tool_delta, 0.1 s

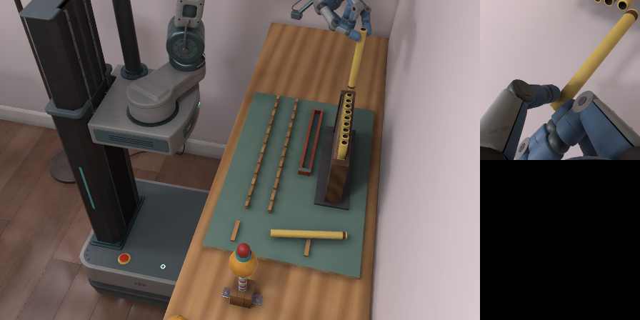R 286 654 1024, 52 42 -74, 82 0 58, 13, tips 0 -13 158, -23 0 94, 0 19 158, 17 0 122. Base. Camera 1877, 0 73 68, 100 -1 0

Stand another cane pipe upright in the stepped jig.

R500500500500500500487t500506497i500500504m500491496r507500487
